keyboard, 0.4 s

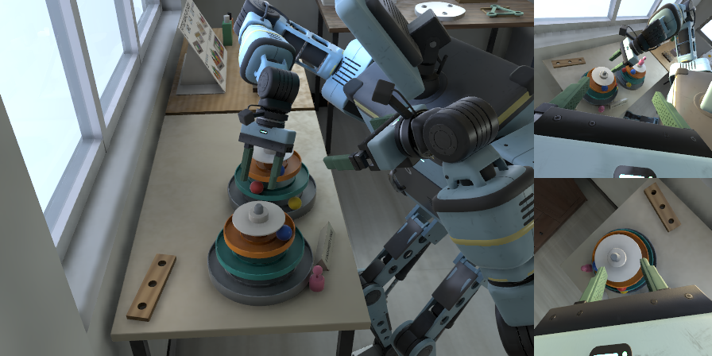R -29 642 885, -22 88 -43, -89 0 46, 58. L 140 437 704, -50 52 69, 72 -20 67, 110. Base. Camera 1649, -1 58 81, 100 1 0

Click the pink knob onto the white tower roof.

R> a38 r52 w49 e16 j1
